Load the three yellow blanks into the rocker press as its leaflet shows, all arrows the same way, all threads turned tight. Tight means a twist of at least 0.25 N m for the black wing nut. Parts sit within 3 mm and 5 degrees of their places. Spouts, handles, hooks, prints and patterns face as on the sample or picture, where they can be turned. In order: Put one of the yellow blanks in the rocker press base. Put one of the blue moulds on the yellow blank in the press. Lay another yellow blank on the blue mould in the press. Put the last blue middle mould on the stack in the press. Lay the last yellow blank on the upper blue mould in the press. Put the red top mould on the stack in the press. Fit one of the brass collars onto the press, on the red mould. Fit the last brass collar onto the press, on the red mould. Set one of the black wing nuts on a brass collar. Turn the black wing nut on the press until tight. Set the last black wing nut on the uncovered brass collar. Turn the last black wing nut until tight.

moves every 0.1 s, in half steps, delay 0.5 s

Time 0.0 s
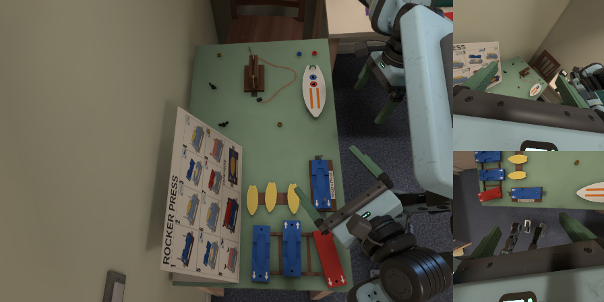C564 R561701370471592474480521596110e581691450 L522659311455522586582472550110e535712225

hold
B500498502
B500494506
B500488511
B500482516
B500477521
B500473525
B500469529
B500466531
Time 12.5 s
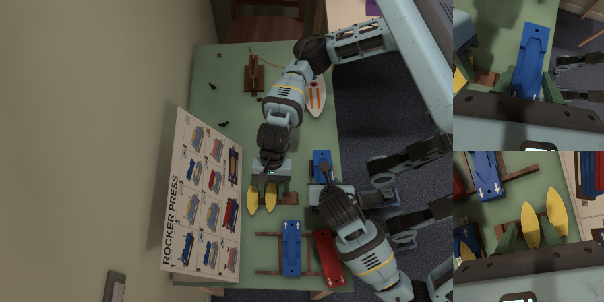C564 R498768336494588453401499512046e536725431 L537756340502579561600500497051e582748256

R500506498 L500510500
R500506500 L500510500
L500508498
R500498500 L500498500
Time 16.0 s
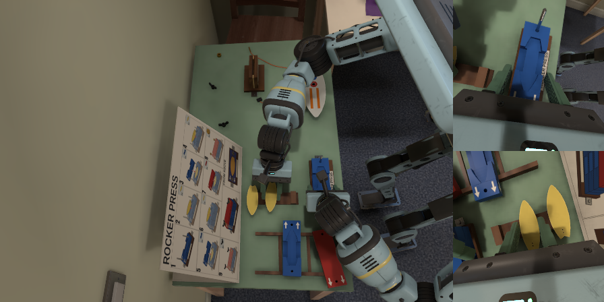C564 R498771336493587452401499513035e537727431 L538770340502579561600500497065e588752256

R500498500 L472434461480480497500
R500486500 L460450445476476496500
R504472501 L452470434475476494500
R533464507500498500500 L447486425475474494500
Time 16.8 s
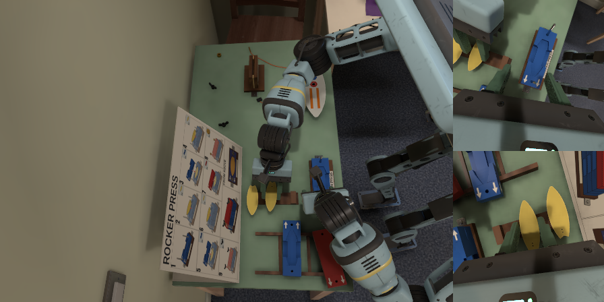C564 R498769336493587452401499513035e537726431 L530753330496587549599498511065e579742253

R600492522500494500500 L464556446478474488500
R592500521500494500500 L479564464478474486500
R574508516500494498500 L491560482480470487500e488498512
R541508509 L497538493488442488500e491496505
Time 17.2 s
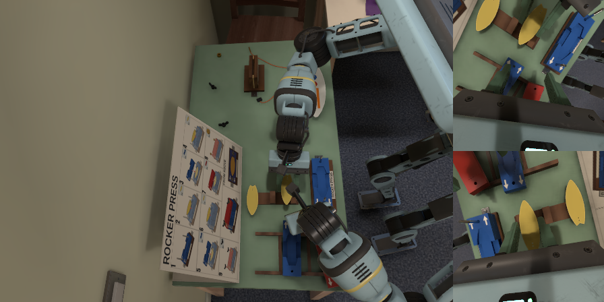C564 R513763339494588452400498510035e537725437 L519754314495595532595495531065e574733249

R514504502 L500512498494412487500
L502500498498396488500
L500498500498392488500
L500500502498390486500
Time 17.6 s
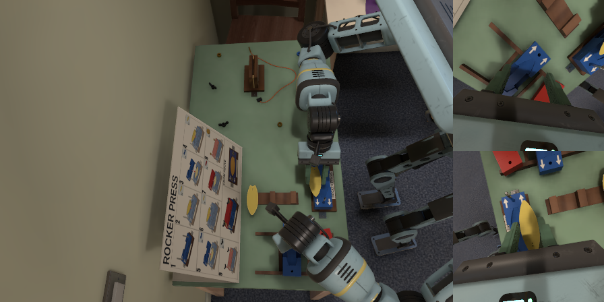C564 R533762344495588452400497506035e541728445 L513766303500599515586492550065e572731250

L500502502498388488500
L500502500498388488500
L500500500500390488500e507526521
L500500500500390486500
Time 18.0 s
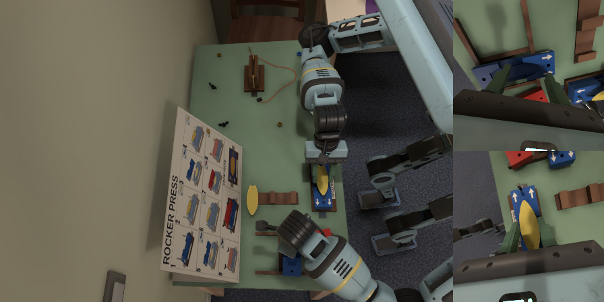C564 R537763344496588452400498505035e542729446 L512769303501599511537489592065e571732251

L500500500498390486500
L500500500498390486500
L500500500498394488500
L500500500497432491500e502518523
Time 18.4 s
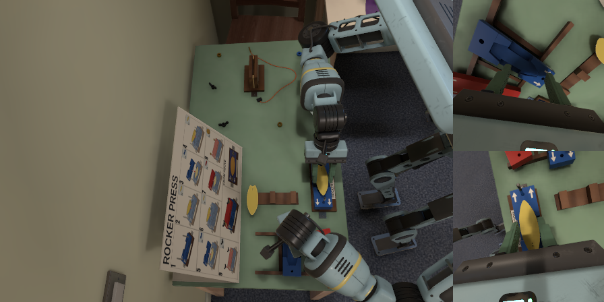C564 R536763344496588452400498505035e542729446 L512769303501599511456490589065e572736255

L500500500498476498500
L500500500500496500500
hold
L500502500
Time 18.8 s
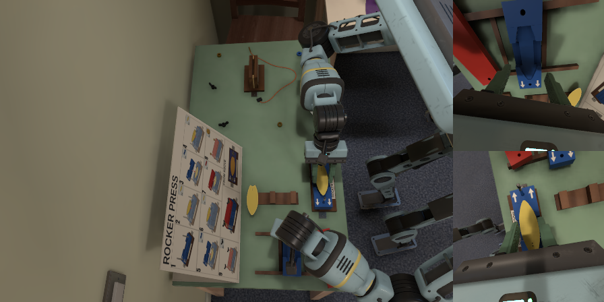C564 R536763344496588452400498505035e542729446 L512769303502599512404498527065e573742260

R500508500502500502500 L502510502
R502516500502498502500 L502522502e505500493
R502516500 L502528502e506498487
R500512500 L500526502e506498489
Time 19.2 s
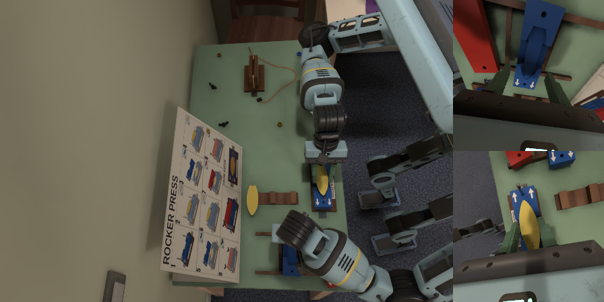C564 R536763344496588452400498505035e542729446 L512769303501599512400500507065e574744262

R500512500 L500516502e503500494
R500510500
R500508500
L500500500
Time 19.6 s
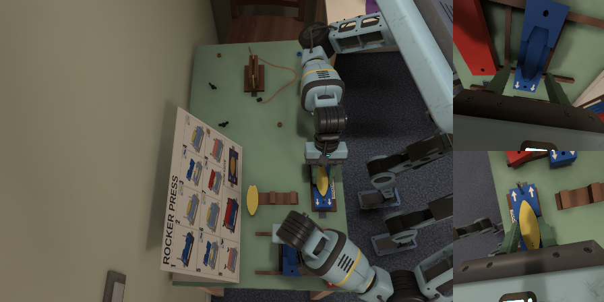C564 R537765344496588453400497504035e542729446 L513772303501599511400501507065e574744262

R500500500
hold
R500500500500500500511 L500500500500500500460
L500500500500500500460
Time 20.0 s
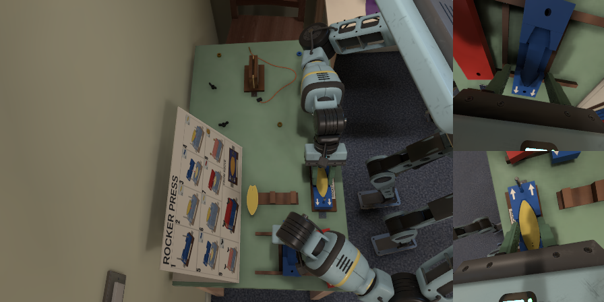C564 R537767344496588453400497504035e543731446 L513775303501599511400501508065e575744260

L500500500500500500460
L500500500500500500490
R500498502 L500496502500500500490
R499482516 L502470502500500500490e488478488
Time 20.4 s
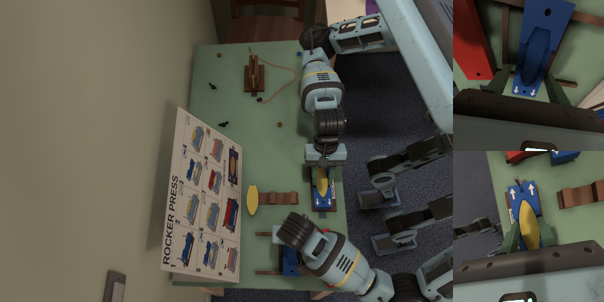C564 R537768344496588453400497504035e543731446 L513775303501599512400500508065e575744260

R501462535 L505436507e476454474
R498450548502500500500 L515418519496512499500e464434474
R493446554506500499500 L525416532490526498500e456424481
R481446554508500499500 L536426550488532498500e455422493
R469452554508500499500 L548444564488532498500e455426505
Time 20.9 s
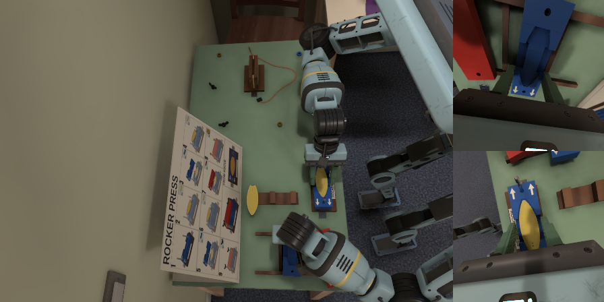C564 R537767344496588453400497504046e543731446 L513775303501599511400501507051e575744260

R454462549508500499500 L555462574488532500500e457430515
R441470541508502499500 L556474578488534500500e455430529
R430482531508502499500 L556486580488534500500e455430539
R422494522508500499500 L556496580488534500500e458434548
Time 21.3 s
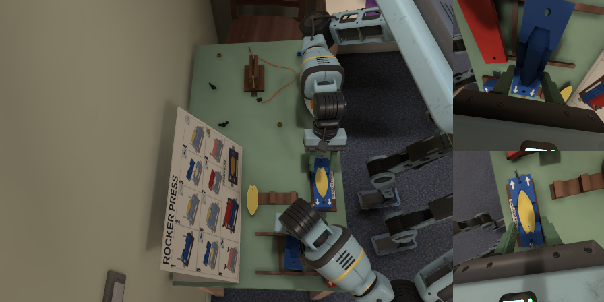C564 R536758354496589454400497504046e543724454 L516759308502600508401501517051e568732255

R417504515508500499500 L546514566488532502500e466446547
R418510509508500499500 L533532548489536502500e475458543
R419516501510500500500 L518526525494562497500e486472524
R420518495510500502500 L505510509497592491500e495482507
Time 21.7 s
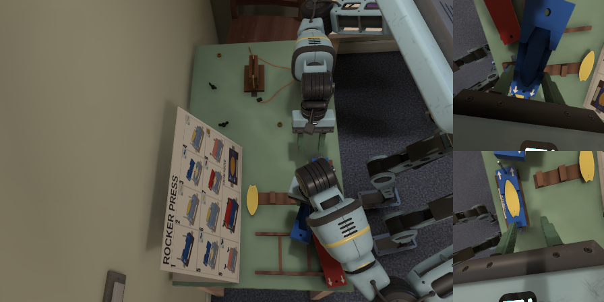C564 R527749364496591460400497504046e542716460 L527750323503600498408504540051e559716258

R424520482508500501500 L500500500500606488500e498486500
R430526470508502499500 L500498500500610486500
R444530459508502499500 L500498500498608486500
R454532446508500501500 L500498500498608488500
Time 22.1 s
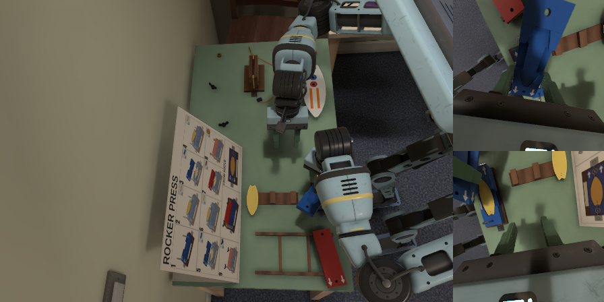C564 R509748368497594465400498504046e540713457 L537753337500599488422507562051e551704268

R468534436508500501500 L500500500500610488500
R479536430508502501500 L500500500500612486500
R487534427508502501500 L500500500500610486500
R494534426508500501500 L500498500500610486500e498482500
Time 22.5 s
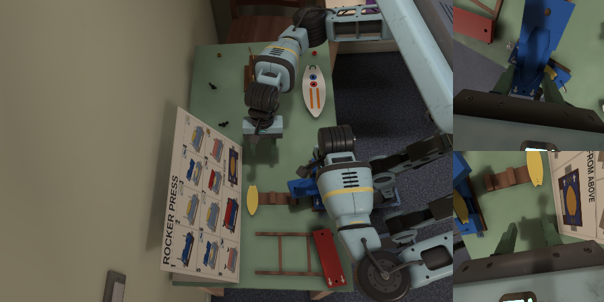C564 R493753364498596471400499505046e534712445 L537754338499599488485512598051e550701269

R497530433508500501500 L500498500498610488500
R499526443508500501500 L500498500500604488500
R500514464 L500500500499570492500
R500506486 L500500500501526496500
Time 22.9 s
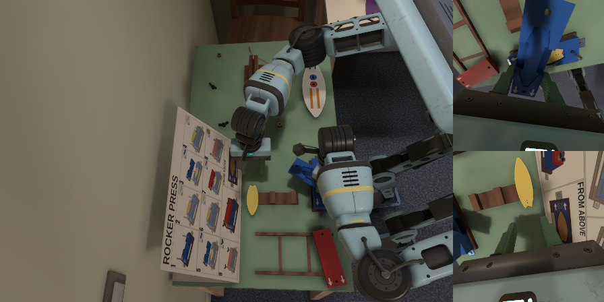C564 R485760352498597477400499505046e531712427 L537755338499599487563510577051e550699269

hold
L500498500500500500500
L500500500
R500502500 L500504500
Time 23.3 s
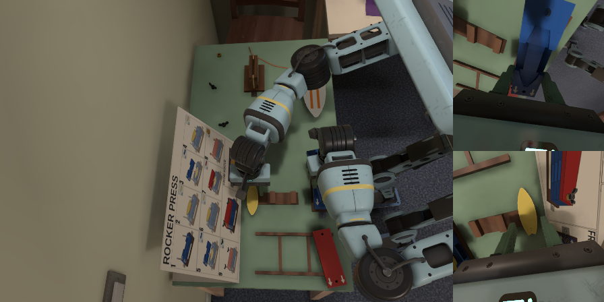C564 R484767337498599483400499505046e532713408 L537754338499599488600502508051e550697269

R500506500 L500508500500498498500
R500508500 L500510500
R500508498 L500510500
R500506500500502498500 L500510500
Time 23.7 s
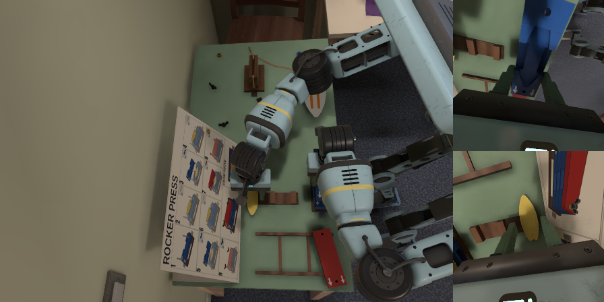C564 R484767336497599484400498505046e532713405 L537754338499599488600501496051e550697269

R500506500 L500510500
R500506500 L500512500
R500508500 L500512500
R500506500 L500510500
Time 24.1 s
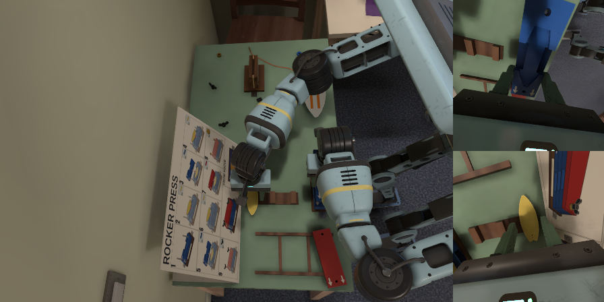C564 R484768335497599483400498505046e533713405 L537756338500599488600500496051e550698269

R500506498 L502510500
R500506500 L502510500
R500506500 L500510500
R500504500 L498508502
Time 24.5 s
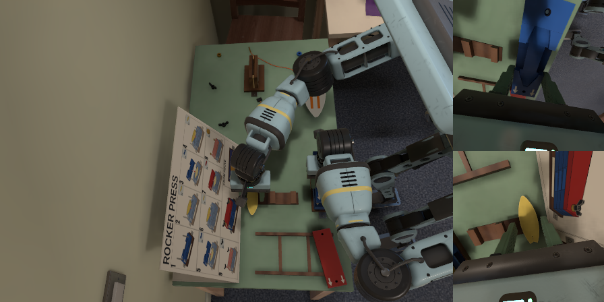C564 R483770335498599484400499506046e533714404 L537759338500599488600500496051e550699269

hold
L500500500
R500500500
hold
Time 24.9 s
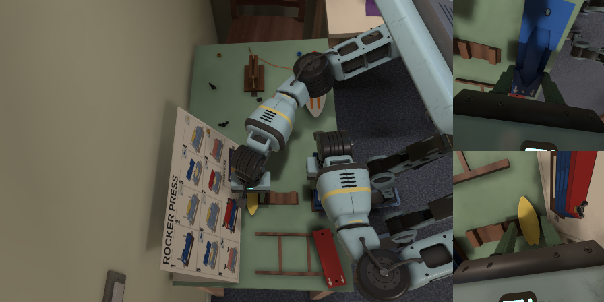C564 R484771335498599484400499506046e533714404 L538761338500599488600500496051e550700269

R500500500500500500487 L500506500
L500524500
L500532500
L500522500
L500508500500500500513
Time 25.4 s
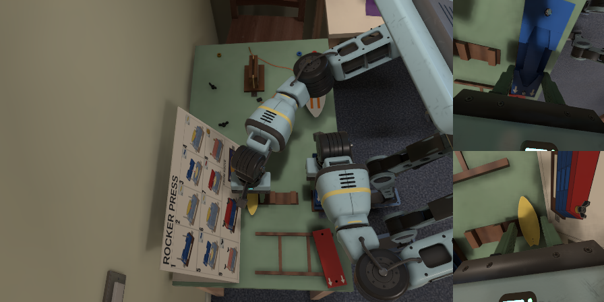C564 R484772335498599484400499506046e533714404 L537762338500599488600500496051e550701269

hold
hold
hold
L501486496
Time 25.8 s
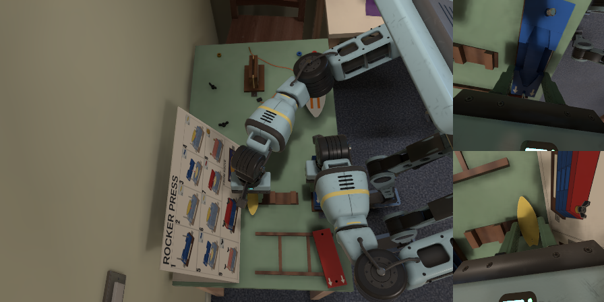C564 R484772335498599484400499506035e533714404 L537767338500599488600500496051e550703270

L500460486
R500494500 L501448470506500501500
R500480500 L501460454520496499500
R510466502 L503480442531494499500
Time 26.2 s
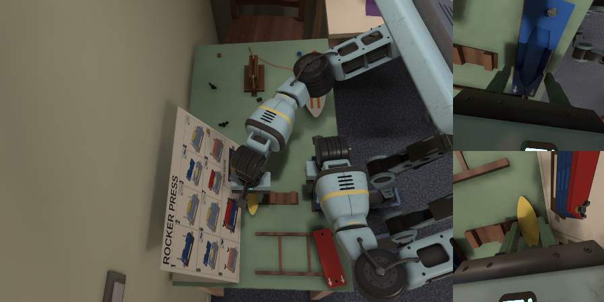C564 R484772335498599484400499506035e533714404 L537767338500599488600500496064e550704270

R534456505 L502494436535492499500
R559456511 L502504438535492499500e579514397
R576466516 L502508436535494499500
R588480518 L502510436534494501500
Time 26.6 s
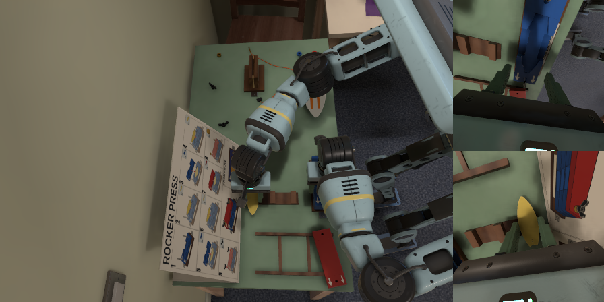C564 R484771335498599484400499506035e533714404 L538759334499600491600500497064e551700265

R592490519 L502512438534492501500
R594490519 L500512437534492501500
R594492519 L500512437534492501500
R594494519500498498500 L500510437534494501500
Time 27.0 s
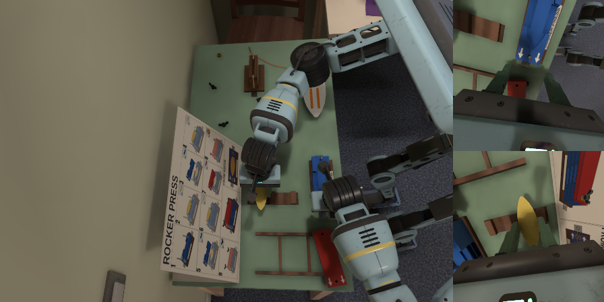C564 R493762337498599484400498506035e531712411 L538758320500599517600500502064e566703243

R594494517 L500510437534494503500
R589498516 L500512437534492503500
R579506515 L500514435534492503500
R557510511 L499516443534494505500
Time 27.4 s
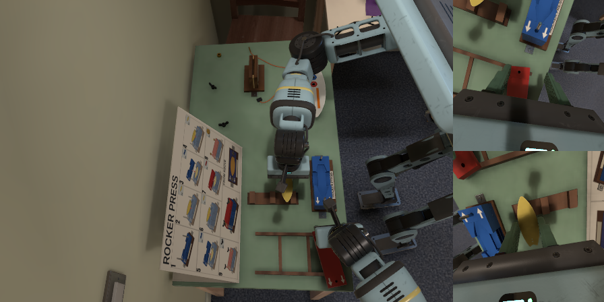C564 R512759341497599484400498506035e531714423 L538761306497591542600500508064e587706226

R527508506 L497520457534494505500
L499518471528494504500
L498510486514496504500
hold
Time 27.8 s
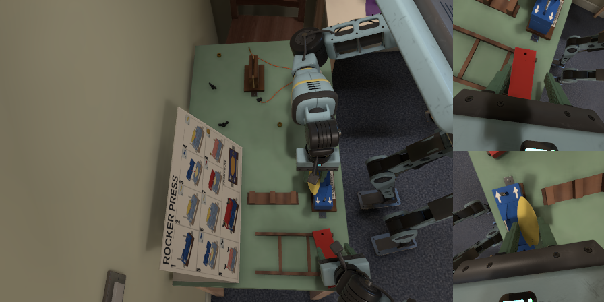C564 R532759345498599484400498505035e533717429 L539763292492577563599499513064e605706218

hold
hold
hold
R498508498 L499512506
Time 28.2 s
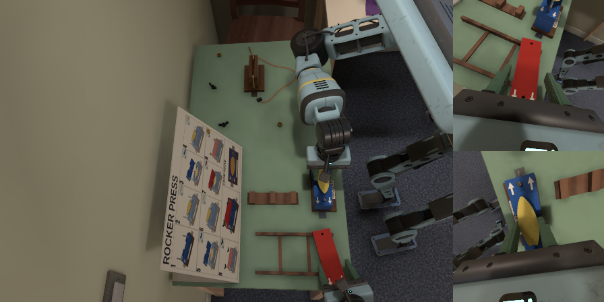C564 R537760346498599484400499505035e533718430 L538767283486562578598499518064e614708216

R498516500 L500524510
R498518500 L500530510500500498500e487508504
R500514500 L499528508
R500512500 L497516506
R500510500 L502506502
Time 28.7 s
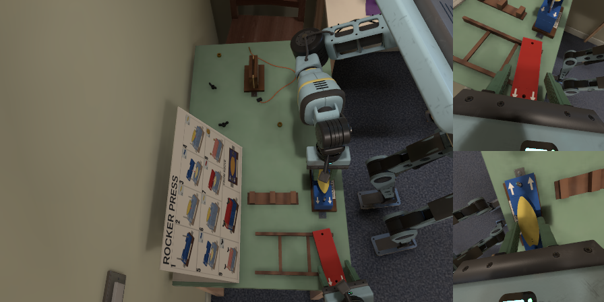C564 R537760346498599484400499505035e533718430 L538767284486561578598500518064e614708216

hold
R500502500
hold
hold
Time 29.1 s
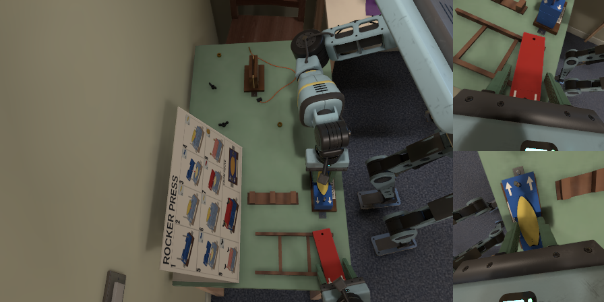C564 R537764345498599484400499505035e534720430 L538773286486561578598499518064e612710217

R500500500500500500511 L500500500500500500460
L500500500500500500460
L500500500500500500460
L500500500500500500460
L500500500500500500490
L500500500500500500490
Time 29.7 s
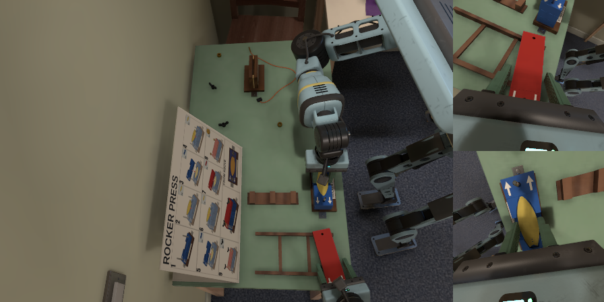C564 R537765345498599484400499505035e534721431 L538773286486561578598499518064e612710217

R500482502 L500482502500500500490
R497450506 L499450504
R487428518496504501500 L499424516500504500500
R476424539492512501500 L500416536502508500500
R464438561488516500485 L501424559502510500500
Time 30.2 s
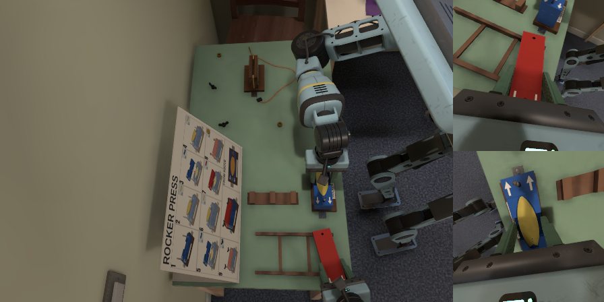C564 R537765345498599484400499505046e534721431 L538773286486561578598499518050e612710217

R455462578486518502500 L499440579500510500500
R450486587486518502500 L500458591500510498500
R447500589488518502500 L501472597502508500500e440508521
R447506589487518504500 L500482599502508500500e435506524
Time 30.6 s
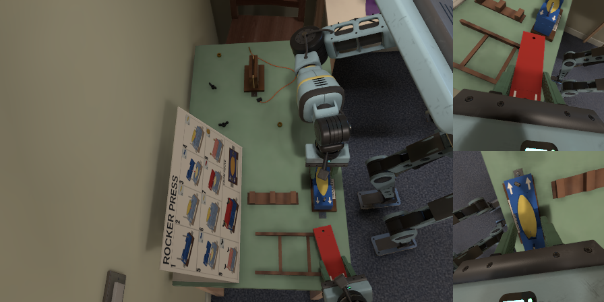C564 R536756347498598483400499506046e533717432 L538764287487562578599499517050e613707216

R447506591487518504500 L500486601502510500500
R447508591487518504500e559490586 L500490601500510500500
R447508591487518504500e560486579 L500496601500510500500
R447506591487518506500 L500510587502510500500
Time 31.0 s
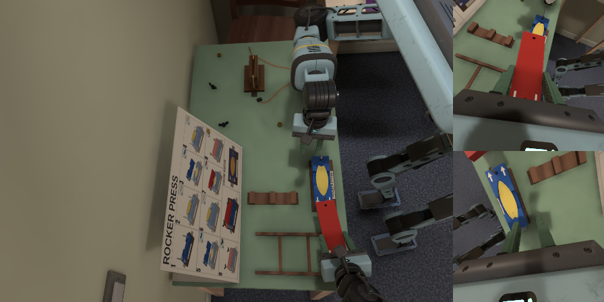C564 R526746363494596473402499519031e537713452 L538751303493562578600499510050e605707218

R447508591487518506500 L499530569502510500500
R447506589487518506500 L501532543
R447506591487518506500 L501516518500502500500
R447506591489518506500
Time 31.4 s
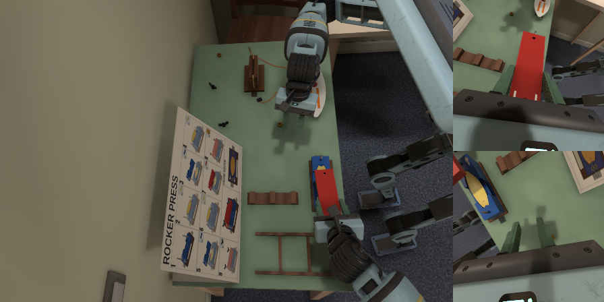C564 R515747383487593465405499532031e549713472 L538748325499561579600499503050e590709225

R447506591489520506500
R445506590489520508500
R445506592489518508500
R447506593489518508500
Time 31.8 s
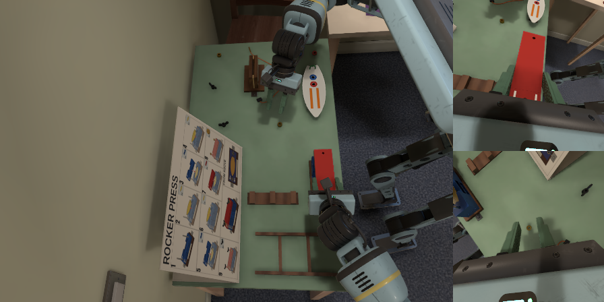C564 R503749402478588458411499545031e562710486 L538753340504561579600499496050e579714233

R447506593490518511500
R447508591490518511500e513492508
R445506592490520511500
R445506592490520511500
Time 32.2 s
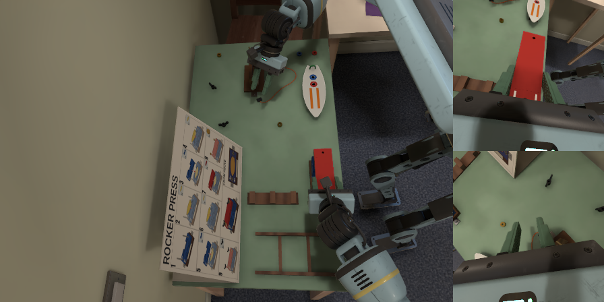C564 R492750422467583454418500557031e572708493 L538753341504561579600499496050e578714234

R444506594490518511500
R447508591492518511500
R447514593492518511500
R450528587492518511500
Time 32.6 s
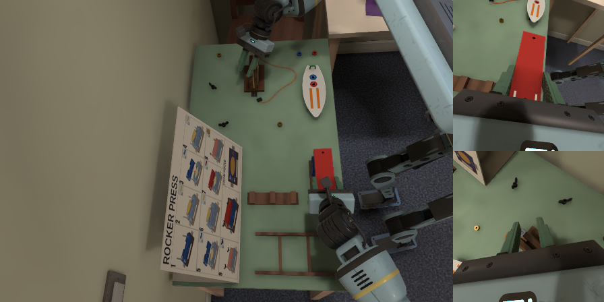C564 R478751445454575452428499569031e577706496 L538753341504561579600499496050e578714234

R453544580492518511500
R462560561492520513500
R476572537494520513500
R491560517496514510500
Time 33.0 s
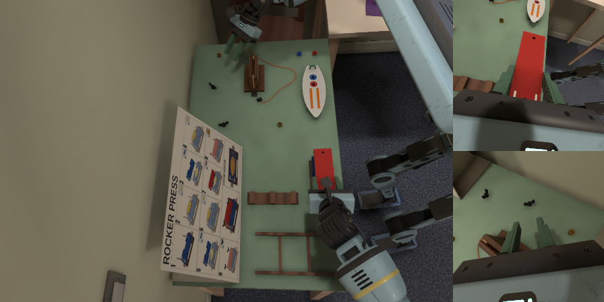C564 R468752463443568454437499577031e576708495 L538753341504561579600499496050e578714234

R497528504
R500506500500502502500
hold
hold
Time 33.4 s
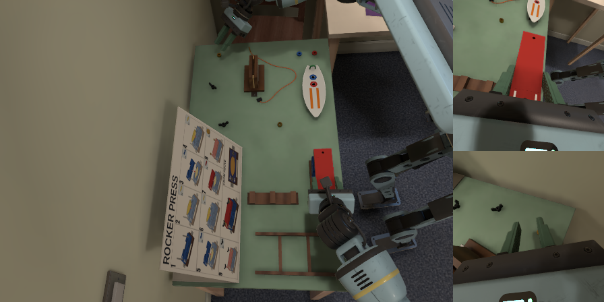C564 R458761480432560458448500585031e570716489 L538753341504561579600499496050e578714234

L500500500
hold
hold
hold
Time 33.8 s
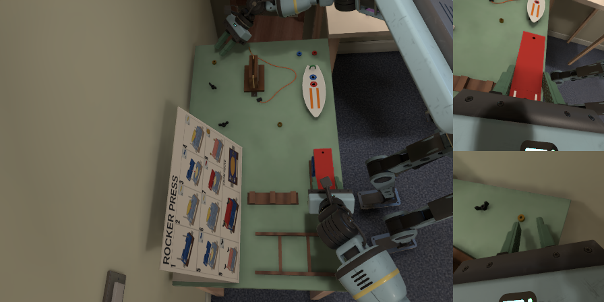C564 R456768482427556462453499589031e571721488 L538753341504561579600499496050e578714234

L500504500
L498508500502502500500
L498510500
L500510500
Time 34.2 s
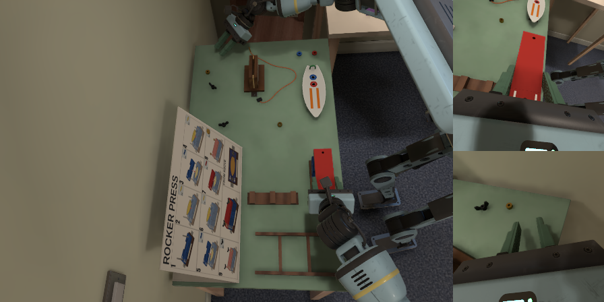C564 R456768483426556462454499589031e571721488 L538753341504561579600499496050e578714234

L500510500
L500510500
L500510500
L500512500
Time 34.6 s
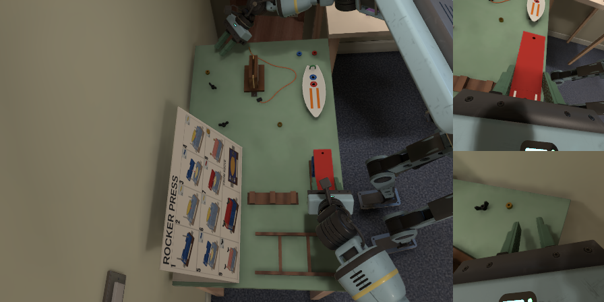C564 R456768483426556462454499589031e571721488 L538754341504561579600499495050e579715234

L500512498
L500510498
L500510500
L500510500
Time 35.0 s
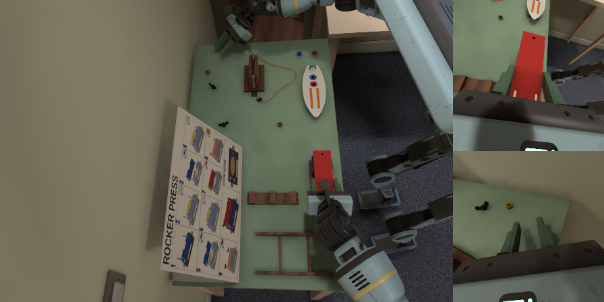C564 R456768483426556462454499589031e571721488 L538757341505560580600499495050e579716234

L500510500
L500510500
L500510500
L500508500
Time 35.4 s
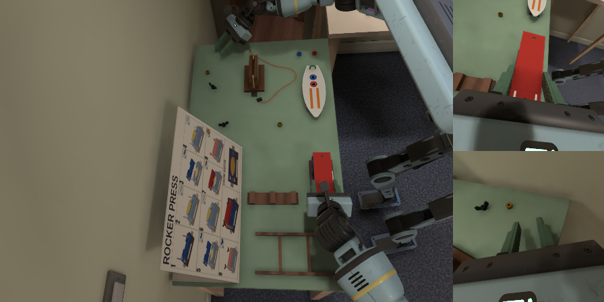C564 R456768483426556462454499589031e571721488 L538759340504560580600499495050e579718234

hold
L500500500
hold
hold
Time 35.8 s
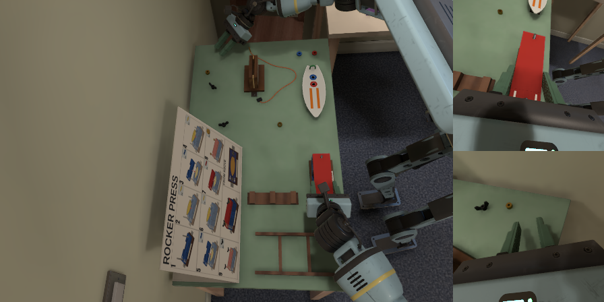C564 R456768483426556462454499589031e571721488 L538762341505561579600499495050e579719235

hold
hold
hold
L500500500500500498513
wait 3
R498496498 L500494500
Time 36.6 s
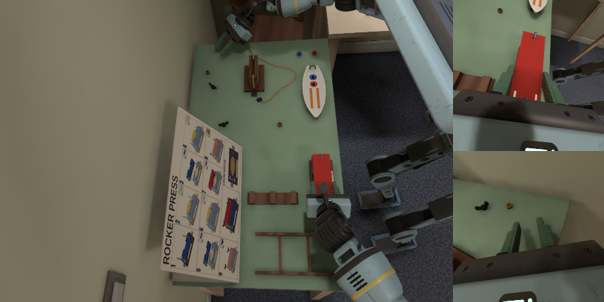C564 R456768483426556462454499589031e571721488 L538762341504561579600499495050e579719235

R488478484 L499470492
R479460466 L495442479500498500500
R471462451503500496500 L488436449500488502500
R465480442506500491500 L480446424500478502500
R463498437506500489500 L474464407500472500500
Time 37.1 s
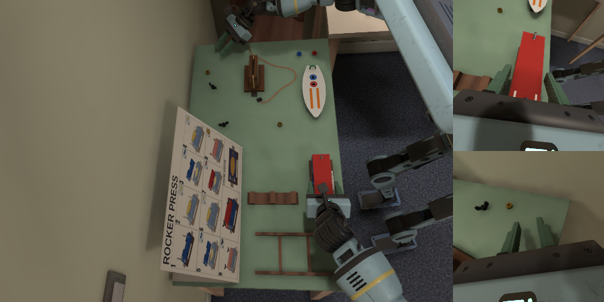C564 R456768483426556462454499589031e571721488 L538762341505561579600498495063e579719235

R465512442506500489500 L470476398500470500500
R476532460506502489500 L470486396498470500500
R489542478504502490500 L470488398498470500500e562468467
R497530493503500494500 L472490406500470500500
